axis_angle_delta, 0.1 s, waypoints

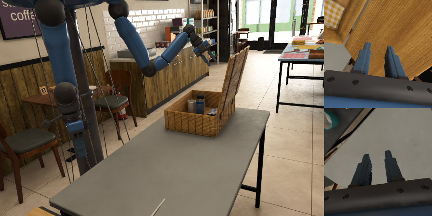R 316 -396 1011, 13 -5 -99, -85 50 -14, 29. L 515 460 1184, 60 2 -80, 72 44 54, 30. Base. Camera 998 -923 1451, -49 80 -34, 87 50 -7

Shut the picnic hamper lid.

right position: 0.0 0.0 0.0
left position: 3.1 1.4 5.3; rotation: 0.52 -0.23 -0.82 10.3
base: 0.0 0.0 0.0
